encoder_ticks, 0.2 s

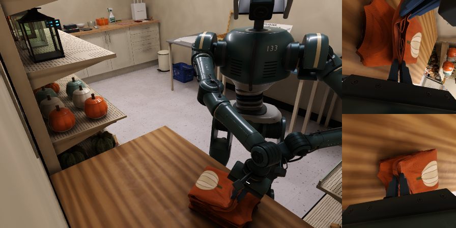R joints 79 -16 -101 31 -98 92 61, 538 13 931, -5 -31 -95, -21 -93 31, 6. L joints 46 42 -70 107 75 -46 45, 422 28 927, 14 -70 -71, -18 -72 67, 6. Torso joints 484. Base. Camera 1103 41 1551, -80 -34 -49, -36 93 -6
2945,1867,896,2399,928,3093,2747,6,2570,2528,1249,3269,2903,1524,2559,6,484,0,0,2048

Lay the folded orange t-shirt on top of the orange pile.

2942,1869,894,2408,923,3081,2757,0,2569,2531,1247,3270,2896,1523,2560,0,484,0,0,2048
